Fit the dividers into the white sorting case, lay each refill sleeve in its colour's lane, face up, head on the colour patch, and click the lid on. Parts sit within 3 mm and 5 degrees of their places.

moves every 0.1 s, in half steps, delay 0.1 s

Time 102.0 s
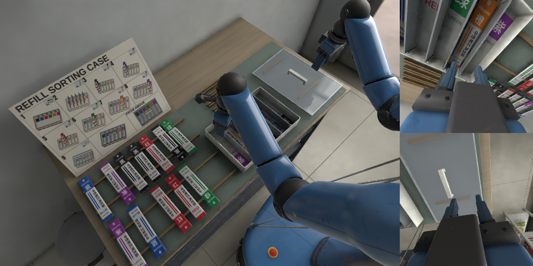C561 R604683421493599507576500565044e629650344 L512690354497600502465501406044e547646282

L490502437497418492500
L492502438499416493500
L492502438501416494500
L489502439502418494500
L489500441502418494500
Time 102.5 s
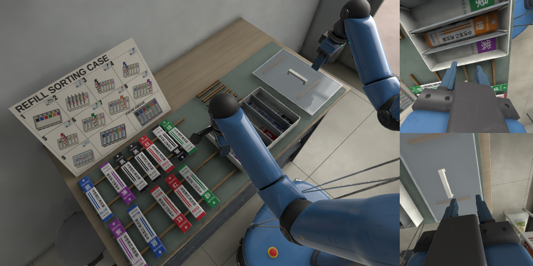C561 R604683421493599507576500565044e629650344 L509691337503600502543501410044e550649270

L489500441502418494500
L489502441502418494500
L489502441504416495500
L489500441505416498500
L489500441505418498500
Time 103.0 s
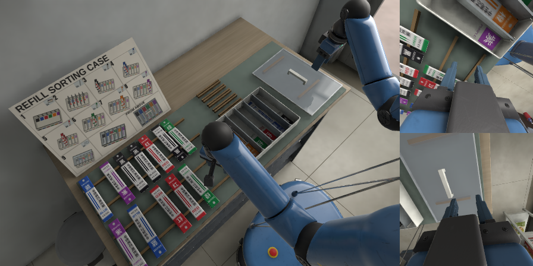C561 R604683421493599507576500565044e629650344 L505691319502599510597500476044e558650258

L487502440504418500500
L486502442506418501500
L486500442506418501500
L487500444506424502500
L489500450503434503500
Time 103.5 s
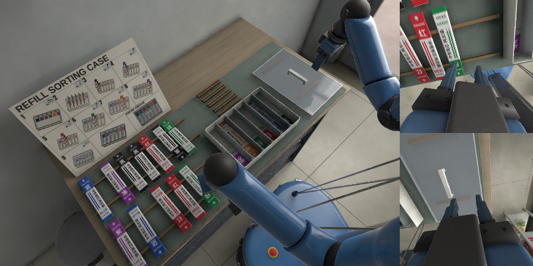C561 R604683421493599508576500565044e629650344 L502691303492599514587500549044e569650249

L490500463501452503500
L494500478502470501500
L498500490500484500500
L499500497
hold
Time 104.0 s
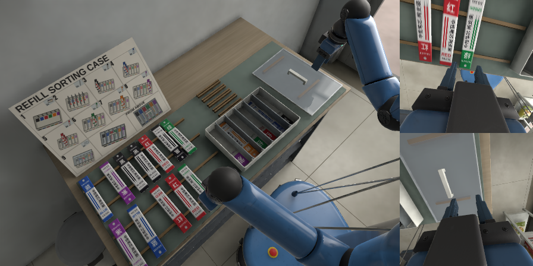C561 R604683421493599508576500565044e629650344 L500692298489599513575500566044e572649248

hold
hold
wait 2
L501514498
L501530498
L501540498
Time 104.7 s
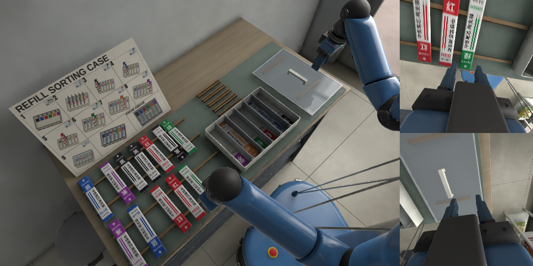C561 R604683421493599508576500565044e629650344 L500695298489599513575500566044e573649247

L501542498
L501532498
L500518500
hold
hold
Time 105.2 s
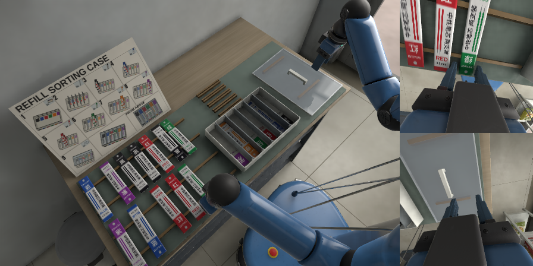C561 R604683421493599508576500565044e629650344 L500702298489599513575500566044e574649247

L500500500502500501460
L502500501502500501460
L501500498500500500460
hold
L500500500500500500464
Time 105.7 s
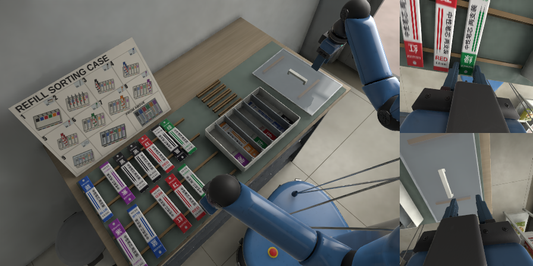C561 R604683421493599508576500565044e629650344 L500702298489598513575500566033e574649247

hold
hold
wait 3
L502478501
L504458506
L521446522
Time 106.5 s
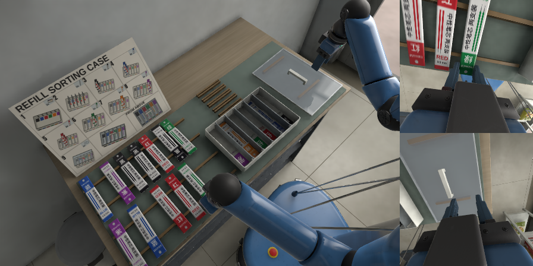C561 R604683421493599508576500565044e629650344 L501698299489598513575500566033e574649247

L541444542498500499500
L562464564
L575488583499502497500
L583500590
L585502591499500497500
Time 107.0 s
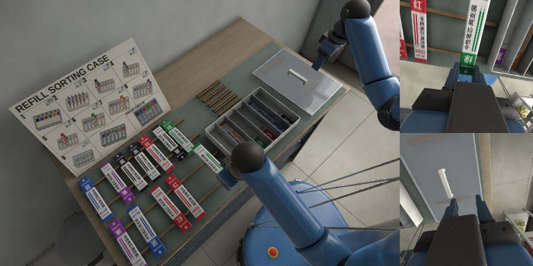C561 R604683421493599508576500565044e629650344 L518690317489599512575501566033e567649245

L586502589
L585500591500502496500
L584502588
L576502581
L558500562
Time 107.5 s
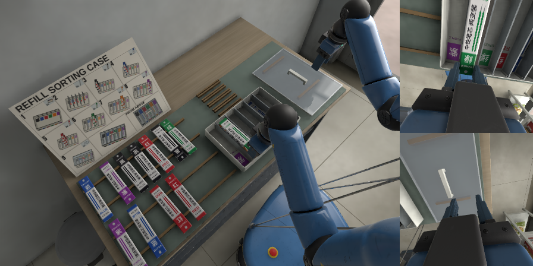C561 R604683421493599508576500565044e629650344 L541690340490599510576501565033e560650258

L537500540499500497500
L518500519
hold
hold
hold
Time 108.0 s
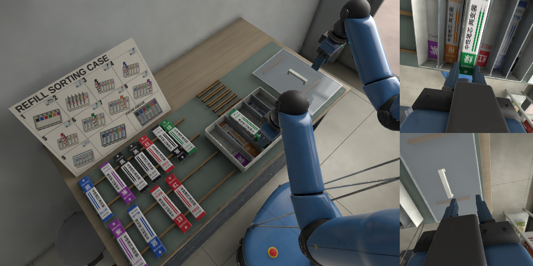C561 R604683421493599508576500565044e629650344 L546690346491599510576500565033e559650263

hold
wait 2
L498504504492500492500
L495506507485500485500
L493506510479500482500
L494508508477500482500
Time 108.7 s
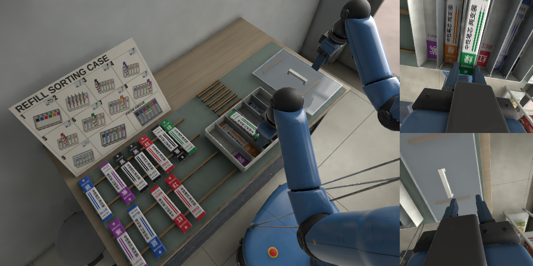C561 R604683421493599508576500565044e629650344 L545691347499600502576500565033e558649270

L496508505486500487500
L497506501493500495500
L498504499
L500500500500500500515
L500500500500500500511
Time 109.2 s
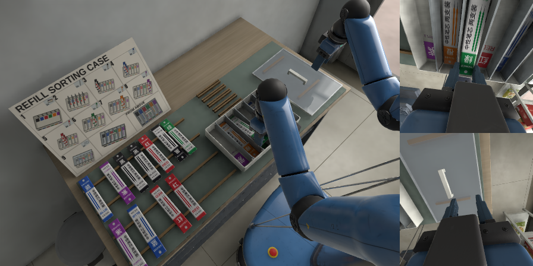C561 R604683421493599508576500565044e629650344 L544693348506600492576500565033e556648275

hold
hold
hold
hold
hold
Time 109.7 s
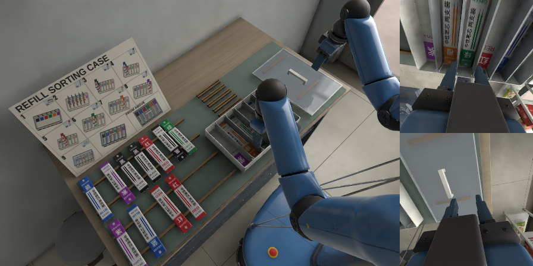C561 R604683421493599507576500565044e629650344 L544693348506599492576500565044e556648275

hold
hold
hold
L495488496502500501500
L488480486
L471486466504500502500
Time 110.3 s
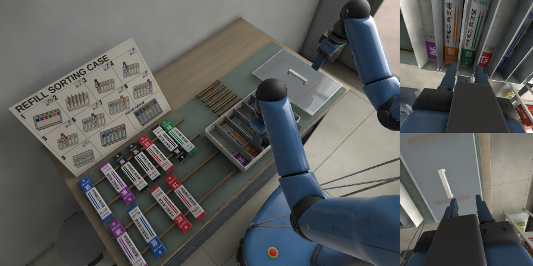C561 R604683421493599507576500565044e629650344 L543691347506600493576500565044e556648274

L450496444505500504500
L433502428508500508500
L425504417508502508500
L420504413508502508500
L418502412509500508500
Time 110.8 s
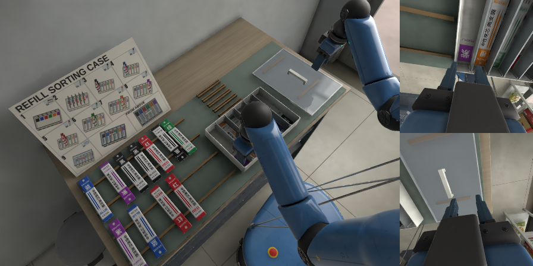C561 R604683421493599508576500565044e629650344 L525691327501600500576499565044e559650257

L418502412509500510500
L420502413507500509500
L420502413508502508500
L419502415509502508500
L423502417507500509500
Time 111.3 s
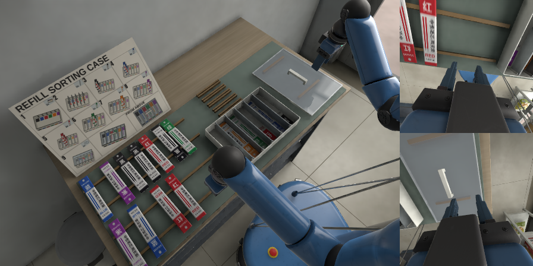C561 R604683421493599508576500565044e629650344 L502691303494599510577498564044e568650250

L428502423505500509500
L447502442504500506500
L465500465502500505500
L481500483
hold
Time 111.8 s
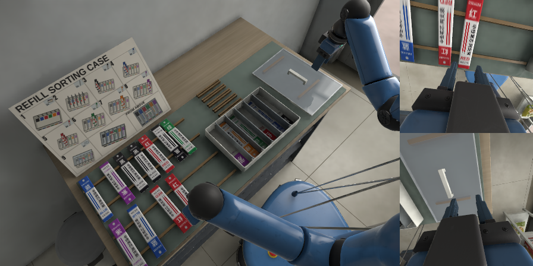C561 R604683421493599508576500565044e629650344 L490692289489598514577500564044e569650252

hold
hold
hold
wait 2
L501514498
L501530498
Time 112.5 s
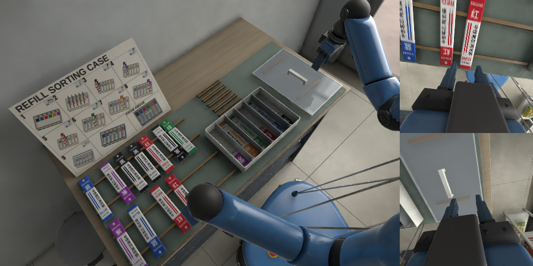C561 R604683421493599508576500565044e629650344 L490693289489599513577500564044e569650252

L501540498502500501500
L501540498
L500530500
L500518500
hold
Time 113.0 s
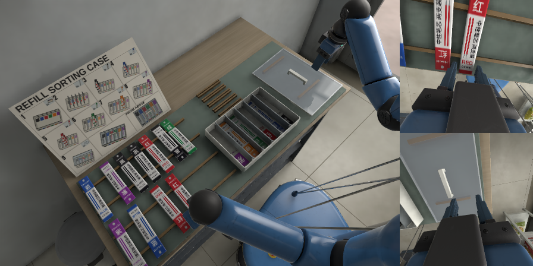C561 R604683421493599508576500565044e629650344 L490702289489598514577500564044e570650252

hold
L500500500500500500460
L500500500500500500460
L500500500500500500460
hold
hold
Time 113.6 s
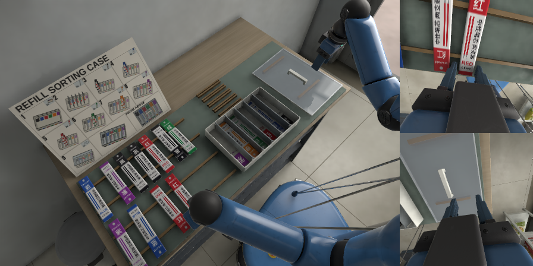C561 R604683421493599508576500565044e629650344 L490702289489598514577500564039e571650252

L500498500500500500466
hold
L500500500
hold
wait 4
L500478500
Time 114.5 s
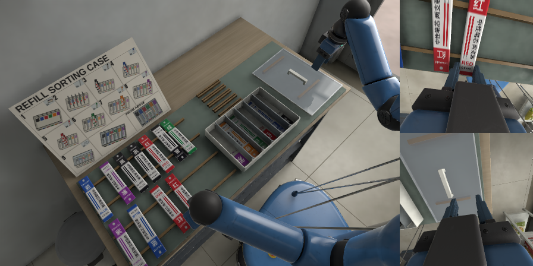C561 R604683421493599508576500565044e629650344 L490702289489598514577500564033e571650252

L503458503500504500500
L507446518500516500500
L515444535498532499500
L525464559498554499500
L531486579501572498500
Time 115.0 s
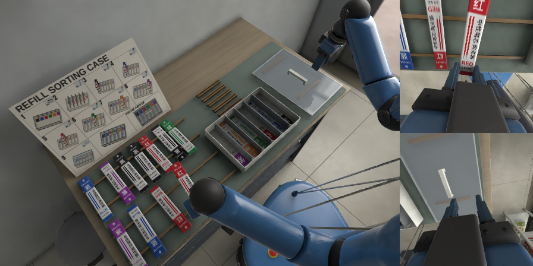C561 R604683421493599508576500565044e629650344 L493690297492599515590501543033e567650252

L538498588501582498500
L539500591500586500500
L541502592500586500500
L541500592500586500500
L540500589500586500500
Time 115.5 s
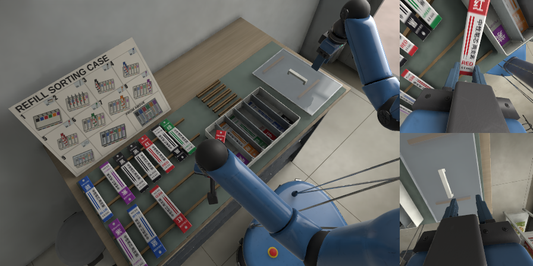C561 R604683421493599508576500565044e629650344 L504690321505599515593501464033e557650259

L540500589500586500500
L540500589500586500500
L539500591500586500500
L537500590500586500500
L536500588500586500500
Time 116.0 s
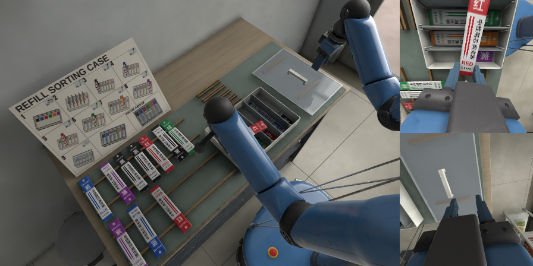C561 R604683421493599508576500565044e629650344 L515690346514599505536500407033e548647276

L536500588502586501500
L536498588502586501500
L536498588502586501500
L535500587502584501500
L531500579502576501500
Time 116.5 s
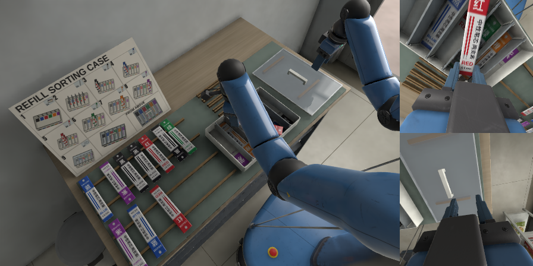C561 R604683421493599508576500565044e629650344 L525690371513599494455500411033e544638299

L527498568502566501500
L518498549502546501500
L510498528502528501500
L505498513502514501500
hold
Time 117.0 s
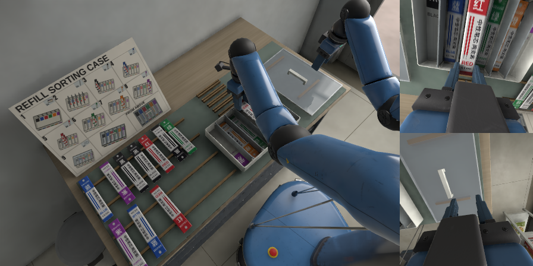C561 R604683421493599508576500565044e629650344 L530690383509599490424500435033e545630311

hold
hold
hold
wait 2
L502504494508500508500
L506506492518500514500
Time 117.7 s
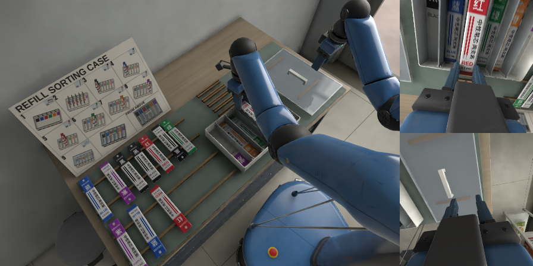C561 R604683421493599507576500565044e629650344 L530690383508599491424500435033e546632309

L509508489523500518500
L508508491522500520500
L505508493514500513500
L503508499
L500506500502500501500
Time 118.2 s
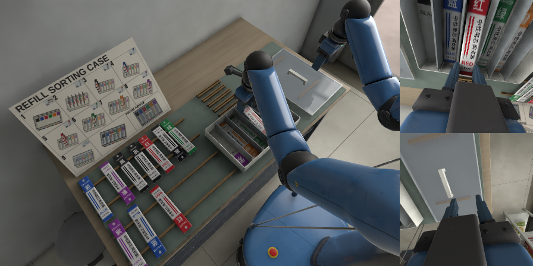C561 R604683421493599508576500565044e629650344 L531692380494600508424500435033e551639298

L500502500500500500514
L500500500500500500511
hold
hold
hold
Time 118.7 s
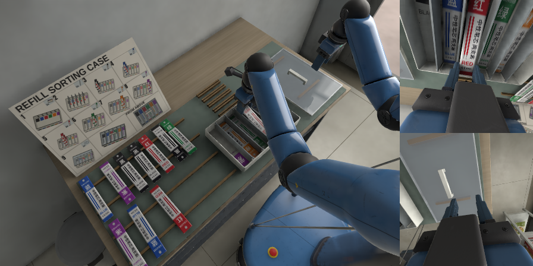C561 R604683421493599508576500565044e629650344 L531693380494599508424500435042e551640298

hold
hold
hold
hold
hold
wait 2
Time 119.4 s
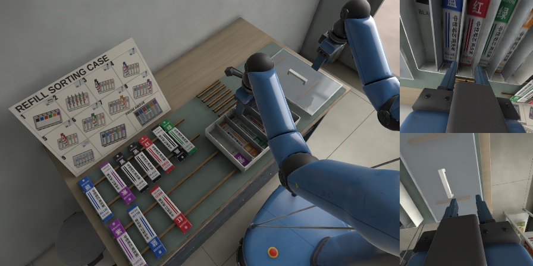C561 R604683421493599508576500565044e629650344 L531693380494599508424500435044e551640298

L497488497500496500500
L492480492500490500500
L481486483498474499500
L468496473497456497500
L454500461496438494500
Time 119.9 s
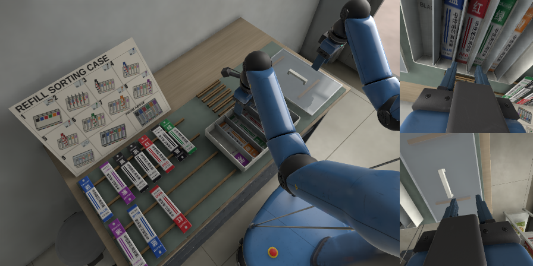C561 R604683421493599508576500565044e629650344 L527690377493600506439500421044e550640296

L443502451496424494500
L439502450496418494500
L439500450499416493500
L441500451501416494500
L443502451501416494500
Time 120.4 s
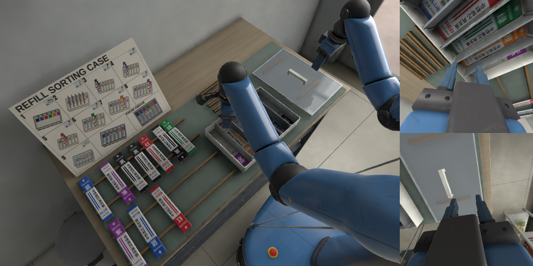C561 R604683421493599508576500565044e629650344 L511691363498600501512501401044e544642291

L440502452501416492500
L438500452503418493500
L438500452502418494500
L439502454504416495500
L439500454506416496500
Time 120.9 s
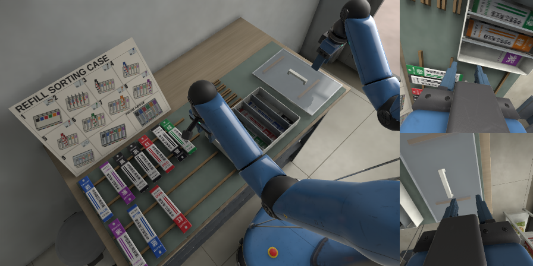C561 R604683421493599508576500565044e629650344 L494691350503600505580500440044e539643284

L437500453505416498500
L437502453507416499500
L437500453507418499500
L435500453506418501500
L437500453506418502500
